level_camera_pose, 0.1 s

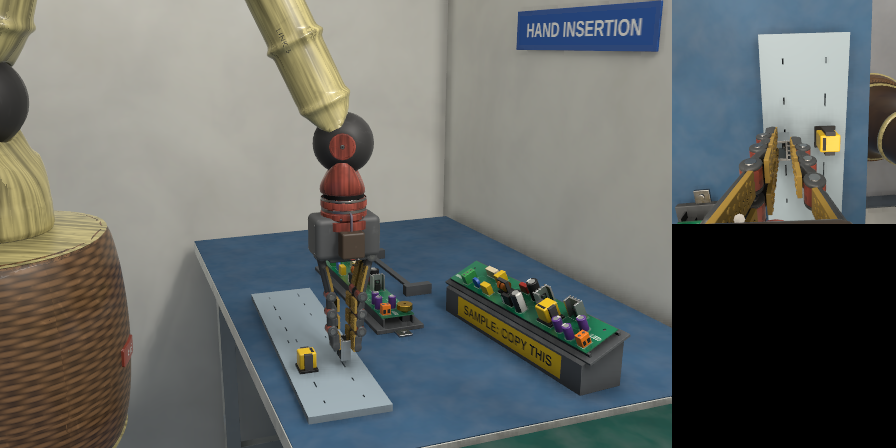R 5 410 937, -1 100 0, -96 -1 -28, 13. Base. Camera 466, 0 25 97, 100 2 0
R501602484499600500404499472013 B500500500

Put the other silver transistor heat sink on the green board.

R503598489499600499410499456008
